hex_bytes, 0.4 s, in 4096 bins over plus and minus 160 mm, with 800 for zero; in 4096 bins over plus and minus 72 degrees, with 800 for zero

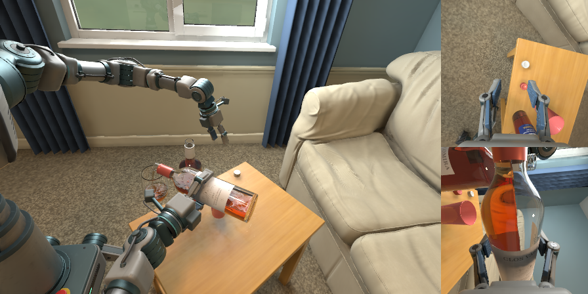R -16 440 426, 54 0 84, 4 -100 -2, 72. L 18 512 755, 32 94 7, 71 -19 -68, 52. Camera 1174, 2 59 81, 100 -4 0

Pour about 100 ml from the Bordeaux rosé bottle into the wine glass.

80D79F800810800853596800800800800800800765
